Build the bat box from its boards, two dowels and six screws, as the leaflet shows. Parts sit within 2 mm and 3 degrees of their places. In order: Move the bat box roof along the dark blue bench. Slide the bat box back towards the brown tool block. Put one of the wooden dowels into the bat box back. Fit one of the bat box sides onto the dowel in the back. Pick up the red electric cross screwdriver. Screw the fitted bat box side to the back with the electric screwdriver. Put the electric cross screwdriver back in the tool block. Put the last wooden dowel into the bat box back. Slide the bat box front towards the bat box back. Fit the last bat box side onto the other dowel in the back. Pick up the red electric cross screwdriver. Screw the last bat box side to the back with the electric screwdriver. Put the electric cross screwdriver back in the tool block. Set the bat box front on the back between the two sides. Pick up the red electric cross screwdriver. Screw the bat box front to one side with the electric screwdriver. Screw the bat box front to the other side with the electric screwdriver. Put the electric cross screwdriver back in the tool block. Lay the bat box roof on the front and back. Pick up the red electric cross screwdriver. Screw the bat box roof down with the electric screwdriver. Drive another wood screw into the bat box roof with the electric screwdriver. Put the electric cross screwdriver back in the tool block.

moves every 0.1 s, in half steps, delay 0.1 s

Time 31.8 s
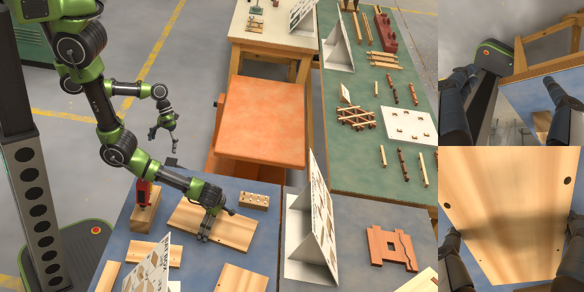C539 R524826535500600500450500413126t500409636i512589637m488591636e437738533 L466812630486598485582503443111t500565646i512436646m488436646e376738633

R476502569498552499500
R471502578498550499500
R464502585498544499500
R459502589500540500500
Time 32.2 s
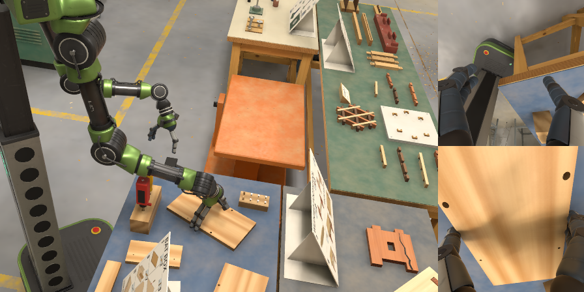C539 R521826546500600499429499430126t500409635i512589637m488591636e427739536 L466812630486598486582503443111t500565646i512436646m488436646e376738633

R455502590501532498500t500505503m500491505
R452502591501526498500
R449504588500518500500
R445504587
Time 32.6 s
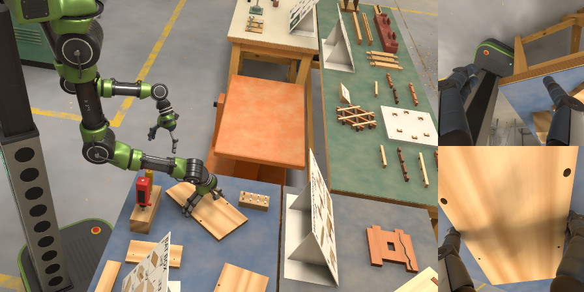C539 R514826560500600499419500442126t500409635i512589637m488590636e419740537 L466812630486598485582503443111t500565646i512436646m488436646e376738633

R442504584500502500500
R437502583500496500500
R436502582502488501500
R434502581502482501500
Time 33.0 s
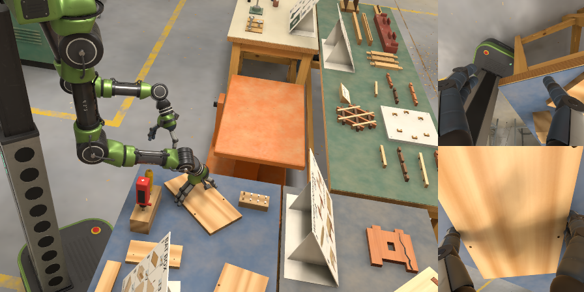C539 R505826572500600499419499441126t500408635i512589637m488589637e414740536 L466812630486598485582503443111t500565646i512436646m488436646e376738633

R434504578502476501500
R431504575502472501500t500505503i500497501m500495503
R426504571502468501500
R422504567502466501500
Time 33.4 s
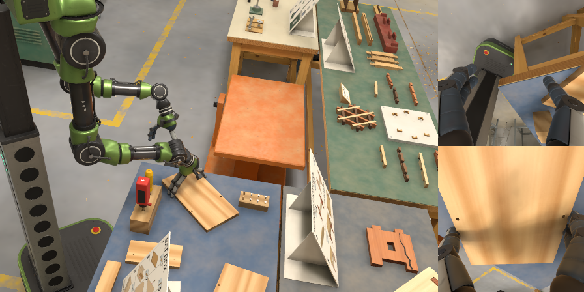C539 R495826584500600499429500430126t500408635i512590636m488588638e411740534 L466812630486598485582503443111t500565646i512436646m488436646e376738633

R417502561502464501500
R414502553502462501500i500495503m500496502
R408504543500460500500
R403504533502460501500
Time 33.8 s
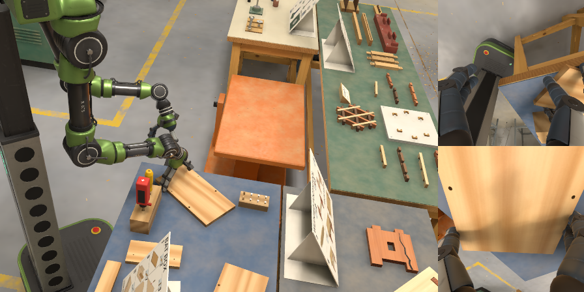C539 R482826593500600499444500417126t500408635i512591636m488588638e407740530 L466812630486598485582503443111t500565646i512436646m488436646e376738633

R400504522502460501500i500493504m500498501
R397504513500458503500
R397504504500458503500
R398504497499458502500
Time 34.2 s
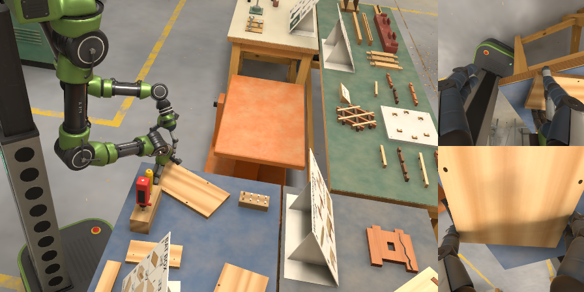C539 R467826596500600499463500407126t500407634i512590636m488588638e403738524 L466812630486598485582503443111t500565646i512436646m488436646e376738633

R403504494502462501500
R413504492500466500500
R434504491500474503500
R453504494499482502500
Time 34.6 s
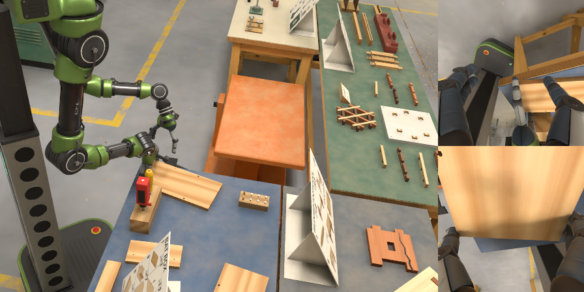C539 R454826595501600500481500402126t500407634i512590636m488588638e399737517 L466812630486598485582503443111t500565646i512436646m488436646e376738633

R473504495
R483504499499494502500
hold
Rt500507504i500493504m500499501
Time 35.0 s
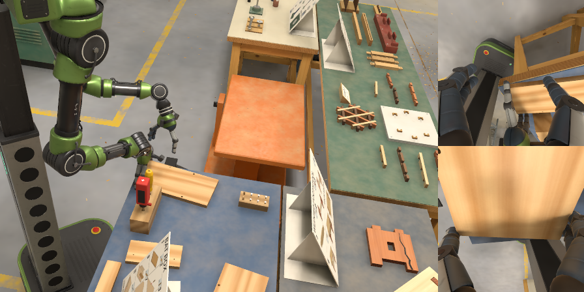C539 R451826595500600499486500401126t500407634i512590636m488588638e399736515 L466812630486598485582503443111t500565646i512436646m488436646e376738633

hold
R494504498500498500500
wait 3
Rt500504503i500494504
Rt500501501i500498501m500499500
Rt500499499i500501499m500501499
Rt500498498i500502498m500503498
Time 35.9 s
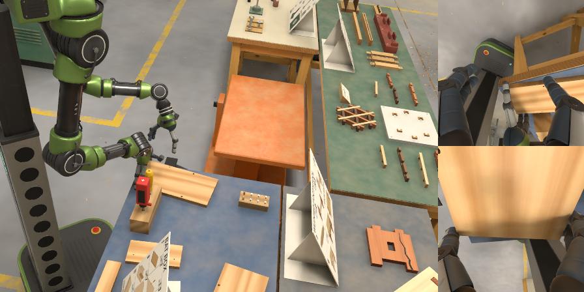C539 R451826594500600500486500401126t500406633i512591635m488588637e399736515 L466812630486598485582503443111t500565646i512436646m488436646e376738633

Rt500497498i500504498m500504497
Rt500496498i500505498m500505497
Rt500495497i500505498m500509495
R500498500t500498498i500503498m500507496
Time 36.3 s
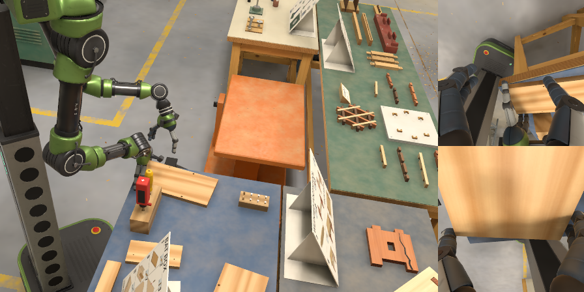C539 R450827594500600499486499401126t500401630i512597633m488595633e399736515 L466812630486598485582503443111t500565646i512436646m488436646e376738633

Ri500501499m500503498
Rt500501500
hold
R497490500
R497480500
